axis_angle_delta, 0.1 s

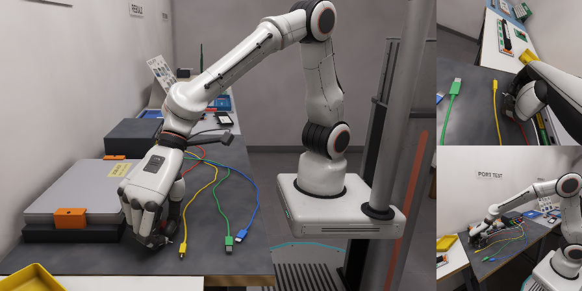R 517 395 4, -1 1 -100, 47 88 0, 0, tips 24 52 154, 26 79 157, 9 62 103, -14 57 92, -30 56 83. Base. Camera 404 935 417, 0 -94 -35, -100 0 0

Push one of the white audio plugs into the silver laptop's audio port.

position: 0.4 0.5 0.0; rotation: 0.00 -0.02 -1.00 9.6; thumb: 0.1 0.5 -0.2; index: 0.1 -0.5 -0.2; middle: 0.0 0.0 -0.5; ring: 0.0 0.0 -0.4; little: 0.0 0.1 -0.4
base: 0.0 0.0 0.0
